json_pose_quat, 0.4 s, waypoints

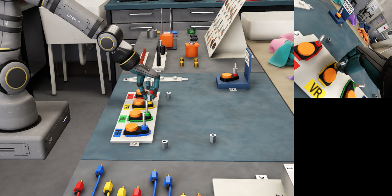R 476 43 43, 0 0 -100, 99 12 0, 2, tips 12 29 104, 14 50 106, 5 38 53. Base. Camera 574 -1055 469, -9 93 -37, 100 8 -4
{"arm": {"position": [0.476, 0.043, 0.043], "rotation": [0.002, -0.663, -0.749, 0.000], "gripper": 0.002, "thumb": [0.012, 0.029, 0.104], "index": [0.014, 0.050, 0.106], "middle": [0.005, 0.038, 0.053]}, "base": [0.000, 0.000, 0.000]}

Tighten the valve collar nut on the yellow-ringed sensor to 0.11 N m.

{"arm": {"position": [0.476, 0.043, 0.041], "rotation": [0.001, -0.824, -0.567, 0.002], "gripper": 0.000, "thumb": [0.017, 0.044, 0.099], "index": [0.016, 0.034, 0.100]}}
